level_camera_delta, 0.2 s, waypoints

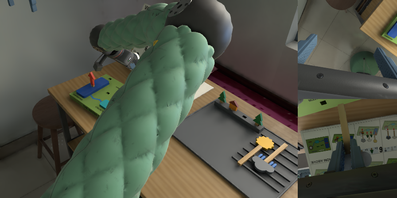R -63 617 959, 39 80 45, -73 -2 68, 13. L -485 440 1113, 0 100 0, 88 0 -47, 110. Camera 776, 0 63 78, 100 0 0

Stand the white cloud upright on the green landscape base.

R458513527509500489494 L499500500500500500500
